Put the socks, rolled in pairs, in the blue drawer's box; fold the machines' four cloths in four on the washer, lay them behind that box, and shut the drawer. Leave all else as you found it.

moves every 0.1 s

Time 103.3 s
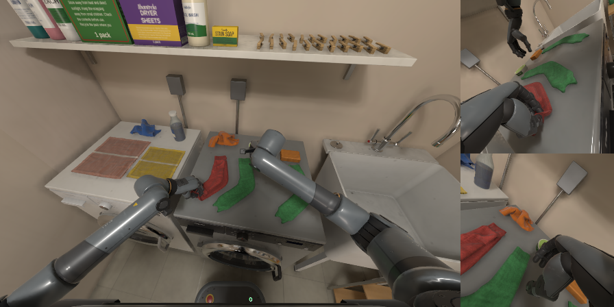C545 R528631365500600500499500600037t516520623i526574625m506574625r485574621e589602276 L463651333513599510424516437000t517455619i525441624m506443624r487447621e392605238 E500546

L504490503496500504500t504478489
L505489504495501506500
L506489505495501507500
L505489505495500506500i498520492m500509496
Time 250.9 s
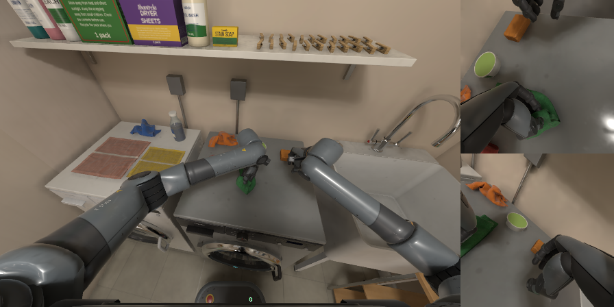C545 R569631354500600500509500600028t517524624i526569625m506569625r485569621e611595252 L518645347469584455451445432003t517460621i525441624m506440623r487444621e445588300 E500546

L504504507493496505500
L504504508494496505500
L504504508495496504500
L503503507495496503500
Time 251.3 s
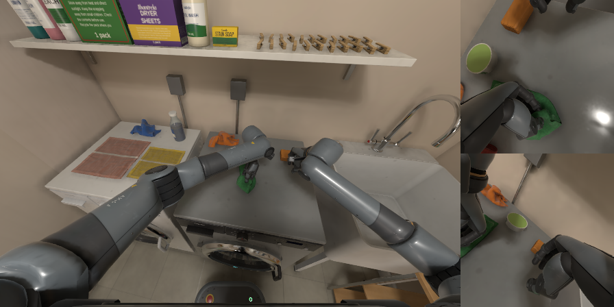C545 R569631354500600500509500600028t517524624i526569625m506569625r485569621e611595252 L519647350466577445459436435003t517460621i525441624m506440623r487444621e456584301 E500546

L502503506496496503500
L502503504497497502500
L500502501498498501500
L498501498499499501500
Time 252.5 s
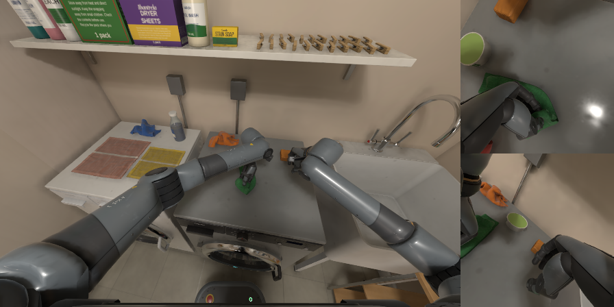C545 R569631354500600500509500600028t517524624i526569625m506569625r485569621e611595252 L516648346464573441462431438003t517460621i525441624m506440623r487444621e456585301 E500546

hold
hold
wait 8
L500499500t501495499i500503499m500501500r500498500
L500498501t501505501i500497500m500497501r499493500
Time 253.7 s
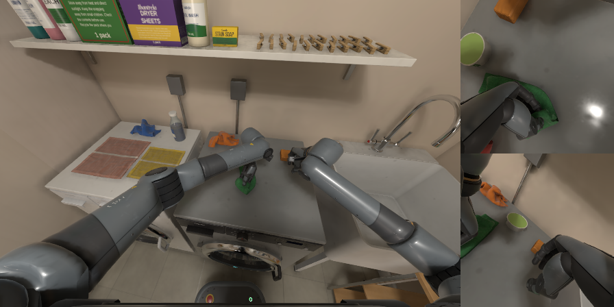C545 R569631354500600500509500600028t517524624i526569625m506569625r485569621e611595252 L516648346464573441462431438004t517461621i525441624m506440623r487443621e456585301 E500546

Lt500512502i501492501m500493501r499491500
L501499501t500514502i501492501m500493501r499491500
L501498501
hold
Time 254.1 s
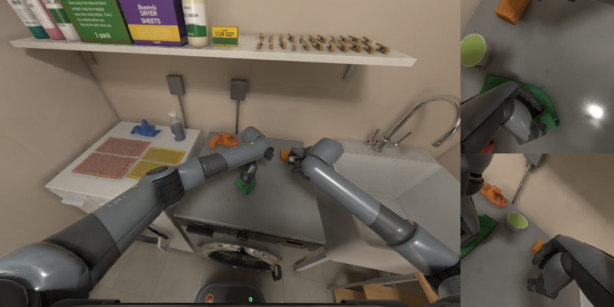C545 R569631354500600500509500600028t517524624i526569625m506569625r485569621e611595252 L517647347464573441462431438024t517474623i525433624m506433624r486433621e457584301 E500546

L500498502t500501500
L501498503
L502498504501499499500
L503498505502499499500
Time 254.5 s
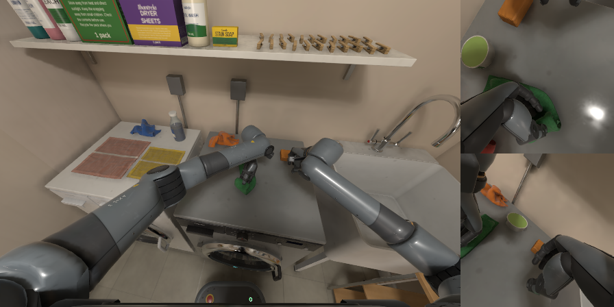C545 R569631354500600500509500600028t517524624i526569625m506569625r485569621e611595252 L517646348465574442462432437025t517474623i525433625m506432624r486433621e458584301 E500546

L502498505502499499500
L502498505502499499500
L502498506502499499500
L503497506502499499500
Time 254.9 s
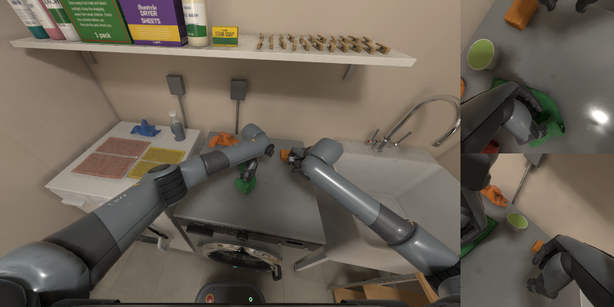C545 R569631354500600500509500600028t517524624i526569625m506569625r485569621e611595252 L518645351467576443462435434025t517474623i525433625m506432624r486433621e458583301 E500546

L503495505503499498500t500503500i500497500m500497500r500497500
L503494504505499497500
L502493504506499497500r500497500
L501491504507499497500
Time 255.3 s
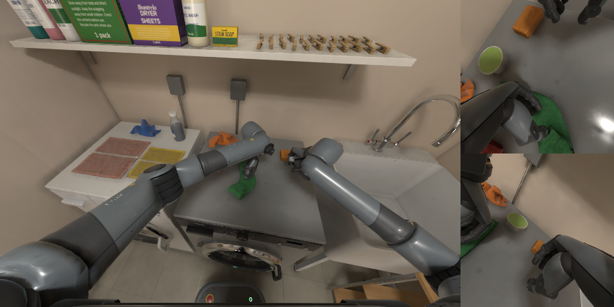C545 R569631354500600500509500600028t517524624i526569625m506569625r485569621e611595252 L520643353471581449461441429030t517477623i526430625m506430625r485430621e456583302 E500546

L501491503507499496500
L501491503507498495500e483501503
L502491503507498496500e485500502
L501494502
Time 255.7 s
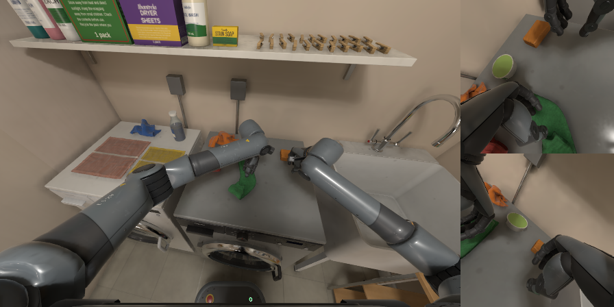C545 R569631354500600500509500600028t517524624i526569625m506569625r485569621e611595252 L521639355477587457460451423031t517477623i526430625m506430625r485429621e449584302 E500546

L500498501501500499500
hold
hold
L497499496504502498500t500503500i500497500m500497500r500497500
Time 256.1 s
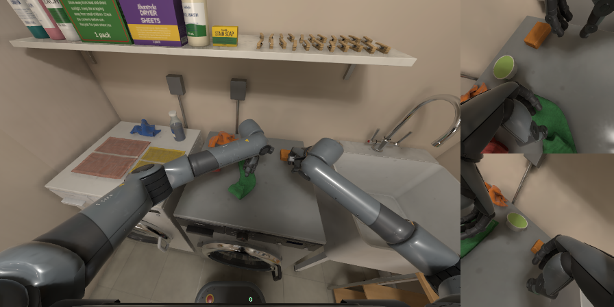C545 R569631354500600500509500600028t517524624i526569625m506569625r485569621e611595252 L521639355478588458459453422031t517477623i526430625m506429625r485429621e448584302 E500546

L495498492507503496500t500508500i501492500m500492500r499492500
L493497491508504495500t500509500i501491500m500491500r499491500
L493497491508504495500
L493497491508504495500
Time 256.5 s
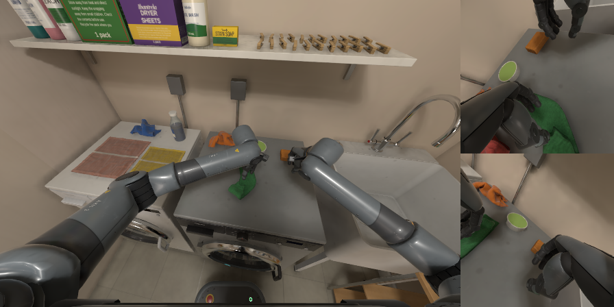C545 R569631355500600500509500600028t517524624i526569625m506569625r485569621e611595252 L518638352483594471451466420048t517485623i526421625m506421625r484420621e438588300 E500546

L494498491508504495500
L494498491508504495500
L493499490507504495500
L493501490506503496500
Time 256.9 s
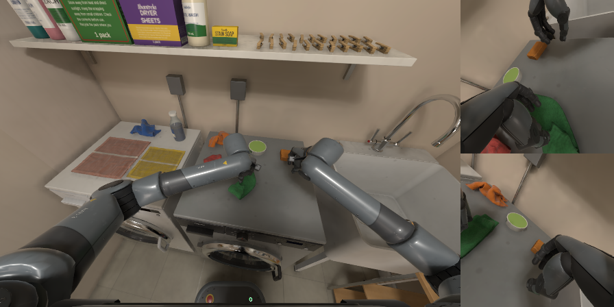C545 R569631354500600500509500600028t517524624i526569625m506569625r485569621e611595252 L515637348489598484444480420049t517486623i527420625m506420625r484420621e427592295 E500546

L493503489505503496500
L493504488504504496500
L492505488504504497500
L492505488504503497500
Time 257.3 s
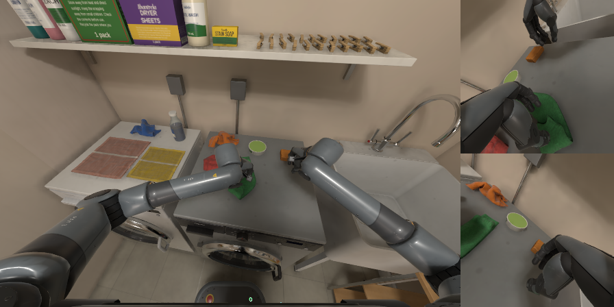C545 R569631354500600500509500600028t517524624i526569625m506569625r485569621e611595252 L512639343493599491439489422049t517486623i527420625m506420625r484420621e419595290 E500546

L493504487504503497500
L493504488504503497500
L493505488503503497500
L493506489503503497500
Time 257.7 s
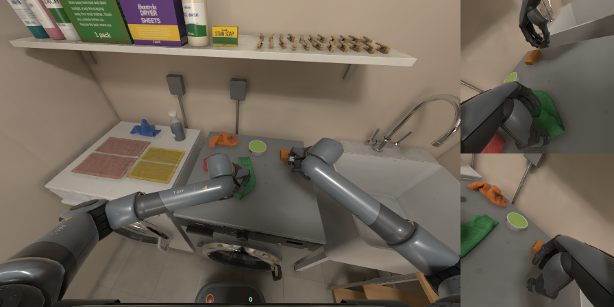C545 R569631354500600500509500600028t517524624i526569625m506569625r485569621e611595252 L509641338498600497435496424049t517486623i527420625m506420625r484420621e413597284 E500546

L494506491504503497500
L496507493504502497500
L497509495503501497500
L498509497503501497500
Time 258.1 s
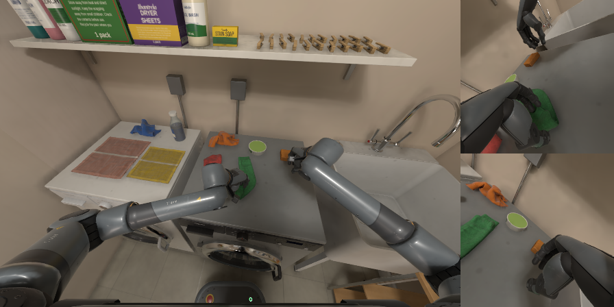C545 R569631354500600500509500600028t517524624i526569625m506569625r485569621e611595252 L508644336502600503433504426049t517486623i527420625m506420625r484420621e408600279 E500546

L499509499503500497500
L500510500502500498500
L500509500502500498500
L500508500
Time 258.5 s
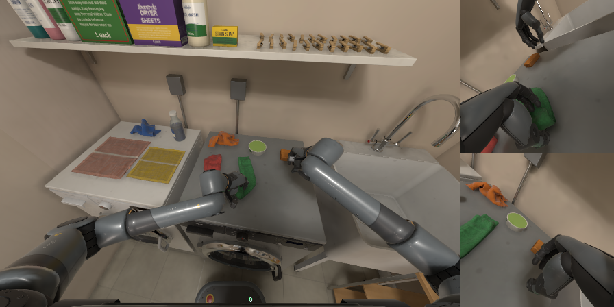C545 R569631354500600500509500600028t517524624i526569625m506569625r485569621e611595252 L508648336506600506433508426049t517486623i527420625m506420625r484420621e407602275 E500546

L500507500
L500506500
L500506500
L500506500
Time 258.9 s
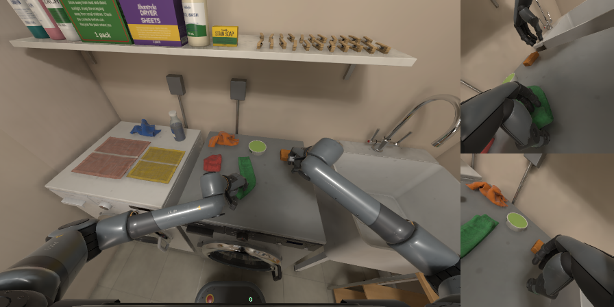C545 R569631354500600500509500600028t517524624i526569625m506569625r485569621e611595252 L508651336506600506433509426049t517486623i527420625m506420625r484420621e408603274 E500546

L500505499
hold
L499503500
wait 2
L500502501500500500500t500498500i500502500m500502500r500503500
L501502501t500496500m500501500r501506500
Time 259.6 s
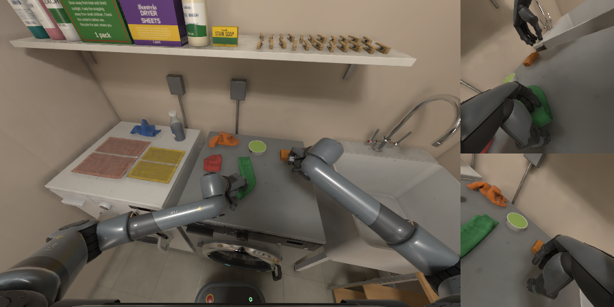C545 R569631355500600500509500600028t517524624i526569625m506569625r485569621e611595252 L508651336506600507433509426048t517486623i526421625m506421624r485421621e408603274 E500546

L501502502501500499500t500491500i500504500m500502500
L501502502t501489499i500505500m500502500
L501503502501500499500t501485498i499507499m500504500r500503500
L502502502501500499500t501489498i500506499m500504500r500503500
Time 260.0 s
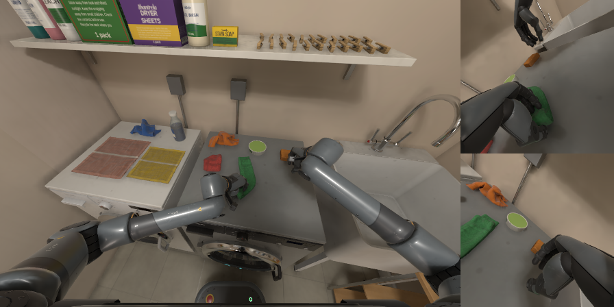C545 R569631355500600500509500600028t517524624i526569625m506569625r485569621e611595252 L509652337508599509433512427031t518474622i526427624m506425624r485426621e408604274 E500546

L502502502501499499500t501488498i499508499m500505500r500504500
L501502502501500498500i499507499m500505499r500504500
L501501502502500498500t500493499i499507499m500504500r500504500
L501501501502500499500t500494499i500506499m500505500r500505500
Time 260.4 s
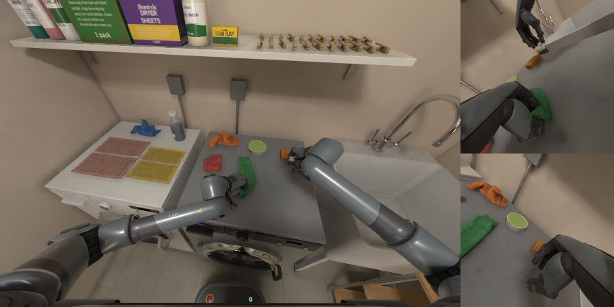C545 R569631355500600500509500600028t517524624i526569625m506569625r485569621e611595252 L510652338510599511434515427015t518464621i525434623m506430623r485431621e409605273 E500546

L501501501502500499500
L501501502502500498500t500496499i500505500m500504500r500504500
L501501502502500497500t500496499m500504500r500504500
L501501501503500497500t500496499i500505499
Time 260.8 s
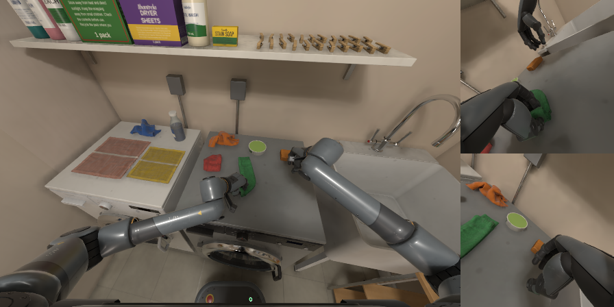C545 R569631355500600500509500600028t517524624i526569625m506569625r485569621e611595252 L510652338513598515434520428008t518461620i525438623m506435623r486436621e409606271 E500546

L501501501504500497500t500495499m500503500r500503500
L501501502504500496500i500505499m500503500r500503500
L501501502504500496500t501495499
L501501501505500495500t501494499m500503500r500502500
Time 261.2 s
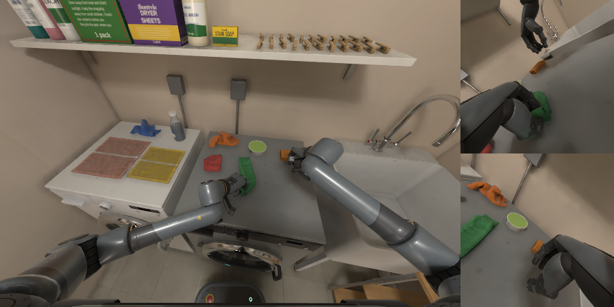C545 R569631355500600500509500600028t517524624i526569625m506569625r485569621e611595252 L511652339519596521435528429006t518461621i525439624m506437624r486439621e408608267 E500546

L501501501507499494500i500505499r500502500
L501501501507499493500t500493498i500506498m500503499
L501501500505500495500i499507498m500504499r500502500
Lt500493498r500502500
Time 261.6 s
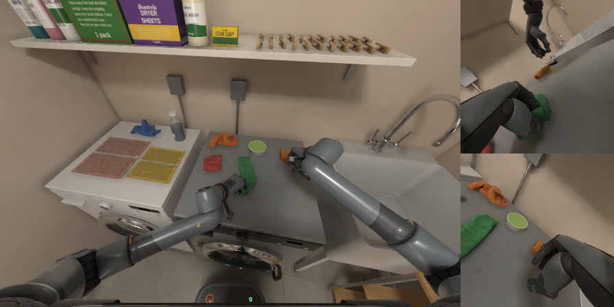C545 R569631355500600500509500600028t517524624i526569625m506569625r485569621e611595252 L511652340526592529438539431005t518460621i525439624m506438624r486441621e409612260 E500546

L500500501
hold
Li499508498r500501500
Lt501492497
Lm500504499r500501500
hold
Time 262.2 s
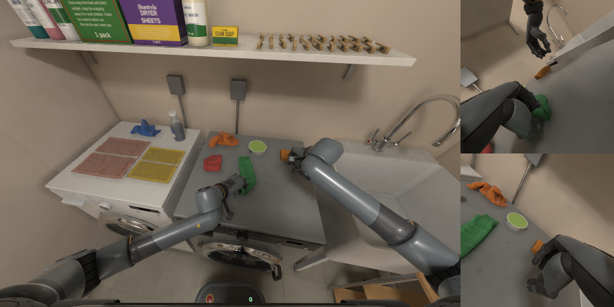C545 R569631355500600500509500600028t517524624i526569625m506569625r485569621e611595252 L511652340526592529438539431004t518460621i525439624m506439624r487443621e409613260 E500546

L500500500499500501500e498496506
L501496501496499504500i499508497r500501500
L502492503492498507500
L502490504490498508500
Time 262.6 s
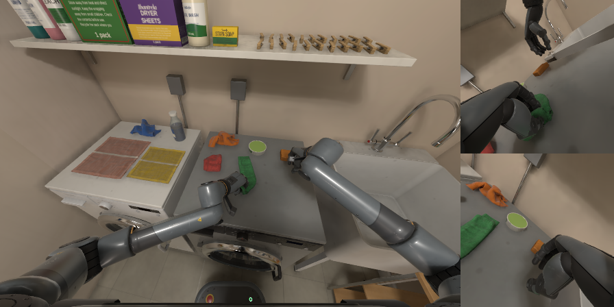C545 R569631355500600500509500600028t517524624i526569625m506569625r485569621e611595252 L512650340519596522437529428004t518460621i525439624m506439624r487444621e409609266 E500546

L503489503490498509500
L503490504489498509500t501491497
L504490504488497509500
L504491505488496509500
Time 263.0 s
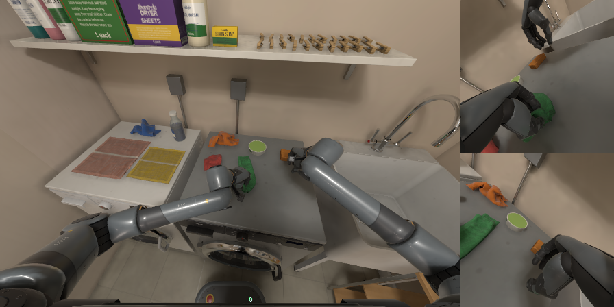C545 R569631354500600500509500600028t517524624i526569625m506569625r485569621e611595252 L512646341507599508438510422004t517461622i525440624m506439624r487444621e413603278 E500546

L504492505488497509500
L504494505488497510500
L504495505489496509500
L503496504489496508500
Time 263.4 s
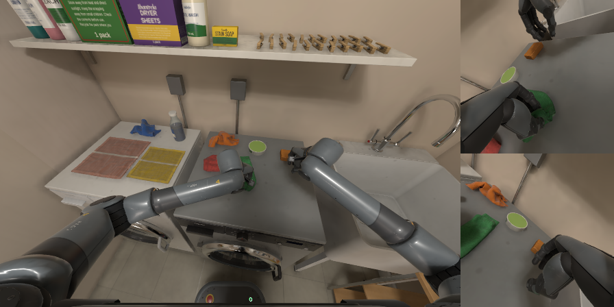C545 R569631354500600500509500600028t517524624i526569625m506569625r485569621e611595252 L514643343492599487443485419004t517461622i525440624m506439624r487444621e421599288 E500546

L503498504489497508500
L503500504489497508500
L502501503489497507500
L502501503489497507500
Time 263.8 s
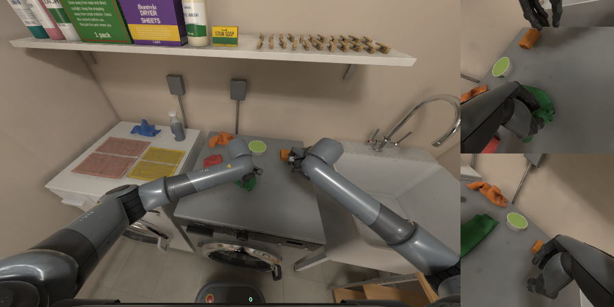C545 R569631354500600500509500600028t517524624i526569625m506569625r485569621e611595252 L514643344482594470450465421004t517461622i525440624m506439624r487444621e430595294 E500546

L502502504489497507500
L502502504490498506500
L503502504491498506500
L503503504491497506500
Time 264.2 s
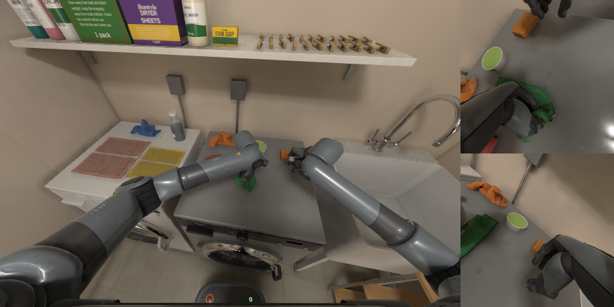C545 R569631354500600500509500600028t517524624i526569625m506569625r485569621e611595252 L515644345475587457456450425004t517461622i525440624m506440624r487444621e440591298 E500546

L503503504492497505500m500503499
L503504504493497504500
L503504505493498504500
L503504506494498503500
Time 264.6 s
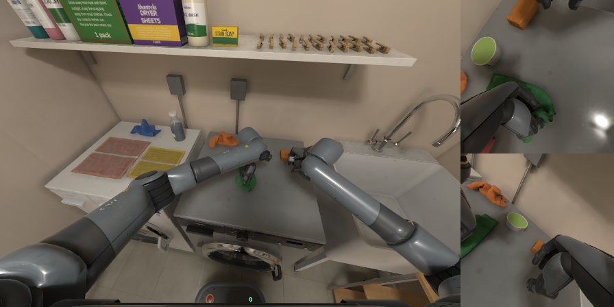C545 R569631354500600500509500600028t517524624i526569625m506569625r485569621e611595252 L517646346471578444463437431004t517461622i525440624m506440624r487444621e449588300 E500546

L503504505495498503500
L504503505496498502500
L504502505498498501500
L503502505499498501500m500503499
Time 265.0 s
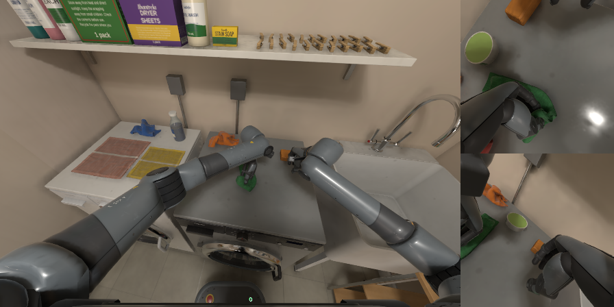C545 R569631354500600500509500600028t517524624i526569625m506569625r485569621e611595252 L518647349471574439468433434004t517461622i525440624m506440624r487444621e457585301 E500546

L503502505499499501500i499507498
L504502505499499501500
L504502505
L503501503500499500500t501489496r500501500
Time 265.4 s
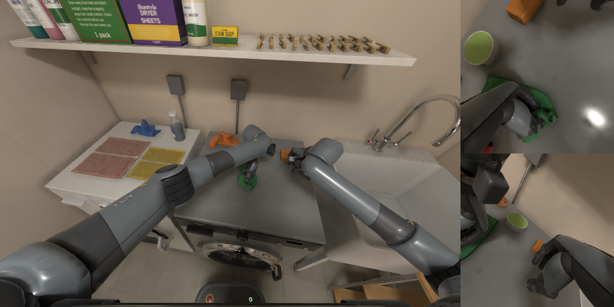C545 R569631354500600500509500600028t517524624i526569625m506569625r485569621e611595252 L520648351471573438469431434004t517461622i525441624m506440624r487444621e463582300 E500546

hold
hold
hold
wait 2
Lt502491497i500506498r500499500
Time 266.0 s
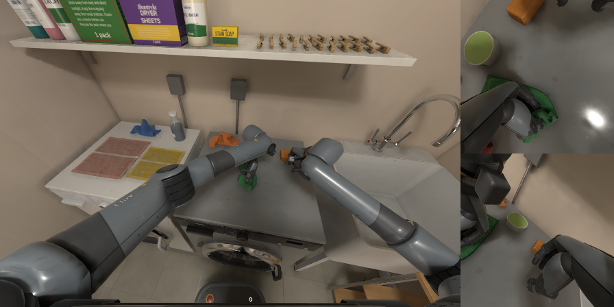C545 R569631354500600500509500600028t517524624i526569625m506569625r485569621e611595252 L520648351471573438470431434004t517461622i525441624m506440624r487445621e464582300 E500546

L499499500t501498499i500501500m500499500r500496500
L499498500t500506501i500497501m500497501r499492500
Lt500509502i500495501m500496501r499492500
L501499501504500498500t500509501i500495500m500496500
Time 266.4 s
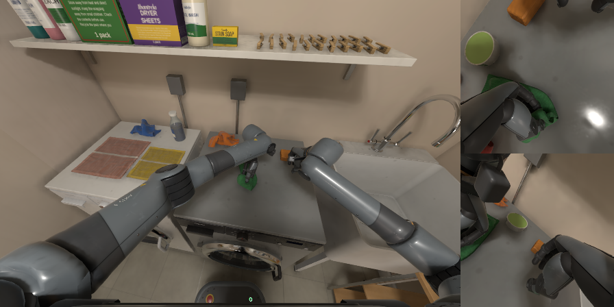C545 R569631354500600500509500600028t517524624i526569625m506569625r485569621e611595252 L520647351471573438470431434012t517466623i525438625m506437625r486438621e464582300 E500546

L501500502508500496500i500497500m500498500
L500501502509500496500t500502500
L500500502509500496500e478507500
L501500502511500495500
